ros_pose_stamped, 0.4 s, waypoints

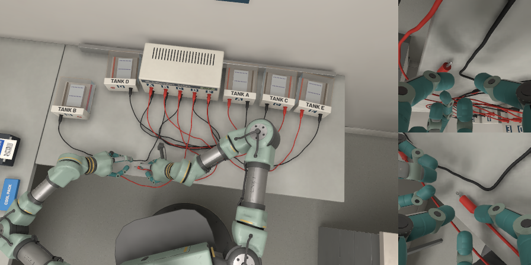R 406 30 50, 30 63 -72, -31 -65 -70, 25, tips 0 -21 147, 18 10 147, -18 10 146. L 449 106 52, 5 -64 -77, 84 45 -32, 25, tips 0 21 146, 18 -11 147, -18 -10 147. Base. Camera 203 -133 1242, 24 -5 -97, -22 -97 0
right_pose: {position: {x: 0.4058, y: 0.0302, z: 0.0496}, orientation: {x: -0.903, y: 0.207, z: -0.083, w: 0.366}}
right_gripper: {position: 0.0253}
right_thumb: {thumb_x: 0.0000, thumb_y: -0.0206, thumb_z: 0.1466}
right_index: {index_x: 0.0178, index_y: 0.0102, index_z: 0.1468}
right_middle: {middle_x: -0.0179, middle_y: 0.0105, middle_z: 0.1462}
left_pose: {position: {x: 0.4491, y: 0.1063, z: 0.0523}, orientation: {x: 0.440, y: 0.831, z: -0.288, w: 0.181}}
left_gripper: {position: 0.0254}
left_thumb: {thumb_x: 0.0000, thumb_y: 0.0205, thumb_z: 0.1465}
left_index: {index_x: 0.0182, index_y: -0.0106, index_z: 0.1467}
left_middle: {middle_x: -0.0178, middle_y: -0.0101, middle_z: 0.1468}
base: {forward: 0.0000, left: 0.0000, turn_left: 0.000}

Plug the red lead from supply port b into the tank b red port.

right_pose: {position: {x: 0.4064, y: 0.0294, z: 0.0489}, orientation: {x: -0.902, y: 0.211, z: -0.083, w: 0.368}}
right_gripper: {position: 0.0255}
right_thumb: {thumb_x: 0.0000, thumb_y: -0.0210, thumb_z: 0.1467}
right_index: {index_x: 0.0185, index_y: 0.0109, index_z: 0.1467}
right_middle: {middle_x: -0.0185, middle_y: 0.0105, middle_z: 0.1464}
left_pose: {position: {x: 0.4506, y: 0.1039, z: 0.0523}, orientation: {x: 0.437, y: 0.832, z: -0.288, w: 0.183}}
left_gripper: {position: 0.0253}
left_thumb: {thumb_x: 0.0000, thumb_y: 0.0208, thumb_z: 0.1466}
left_index: {index_x: 0.0187, index_y: -0.0104, index_z: 0.1470}
left_middle: {middle_x: -0.0174, middle_y: -0.0099, middle_z: 0.1464}
